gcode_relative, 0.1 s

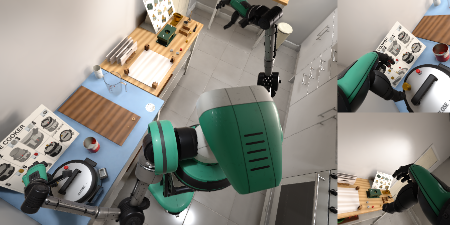R 519 -146 1506, 47 18 -86, 81 30 51, 77, tips 15 1 124, 21 92 126, 4 93 125, -13 93 121, -27 93 108. L 12 664 1146, 3 7 -100, -87 -49 -6, 80, tips 15 1 124, 21 -94 126, 4 -94 125, -13 -95 122, -28 -96 107. Base. Camera -162 291 1986, 43 -19 -88, -18 -98 13

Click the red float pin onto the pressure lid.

T1 G91 G1 X0.0 Y0.0 Z0.0 A0.0 B0.0 C0.0 S76.0
T2 G91 G1 X-9.1 Y-0.2 Z0.1 A0.0 B0.0 C0.0 S80.3
